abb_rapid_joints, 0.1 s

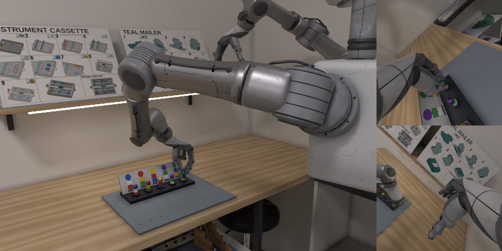R joints 102 65 -56 106 -95 97 -117, 545 -140 452, 0 0 -100, 100 0 0, 104, tips 9 -10 133, 25 112 135, 7 113 135, -11 113 131. L joints 97 37 -130 79 -2 42 69, 620 43 65, 0 0 -100, 31 95 0, 4, tips 17 -41 134, 25 -63 135, 7 -60 134, -11 -45 63. Torso joints 746. Base. Camera -158 824 497, 67 -70 -23, -73 -69 -2
T_ROB_R: MoveAbsJ [101.8,65.0,-56.0,106.1,-95.1,96.7,-116.7], vmax, fine, tool0;
T_ROB_R: g_MoveTo 103.7;
T_ROB_R: Set_thumb [8.8,-10.0,133.1];
T_ROB_R: Set_index [24.9,112.3,134.9];
T_ROB_R: Set_middle [6.5,112.7,135.3];
T_ROB_R: Set_ring [-11.4,113.1,131.3];
T_ROB_L: MoveAbsJ [97.2,37.4,-129.9,78.7,-1.5,42.0,69.5], vmax, fine, tool0;
T_ROB_L: g_MoveTo 4.3;
T_ROB_L: Set_thumb [17.0,-41.2,133.7];
T_ROB_L: Set_index [25.5,-63.3,134.7];
T_ROB_L: Set_middle [7.1,-60.2,134.4];
T_ROB_L: Set_ring [-10.5,-45.0,63.4];
Set_torso [746.4];
Set_base [0.0,0.0,0.0];

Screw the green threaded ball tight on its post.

T_ROB_R: Set_thumb [8.8,-9.9,133.1];
T_ROB_L: MoveAbsJ [97.0,37.9,-129.9,79.7,-1.0,39.7,70.9], vmax, fine, tool0;
T_ROB_L: g_MoveTo 5.1;
T_ROB_L: Set_thumb [17.1,-40.4,133.6];
T_ROB_L: Set_index [25.4,-64.3,134.7];
T_ROB_L: Set_middle [6.6,-60.8,134.8];
T_ROB_L: Set_ring [-10.5,-45.2,62.7];
Set_base [-0.2,0.0,0.0];
